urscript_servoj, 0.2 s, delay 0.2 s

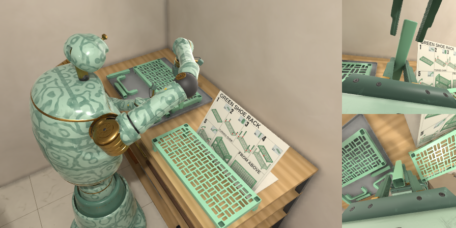R joints 119 6 -103 71 146 -104 111, 531 -3 1055, -1 1 -100, -27 -96 0, 45. L joints 30 15 -56 117 -26 -64 77, 526 -1 981, 97 -26 0, -26 -97 0, 24. Torso joints 290. Base. Camera -69 -850 1825, 39 62 -68, 84 -54 -1
servoj([2.0852, 0.1057, -1.8040, 1.2467, 2.5476, -1.8212, 1.9308]) # right
rq_move(152) # right
servoj([0.5216, 0.2547, -0.9825, 2.0472, -0.4543, -1.1251, 1.3469]) # left
rq_move(200) # left
set_torso([0.290])
set_base([0.000, 0.000, 0.0000])

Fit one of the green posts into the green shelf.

servoj([2.0861, 0.1063, -1.8040, 1.2482, 2.5496, -1.8219, 1.9323]) # right
rq_move(249) # right
rq_move(255) # left
set_base([0.000, 0.000, 0.0001])
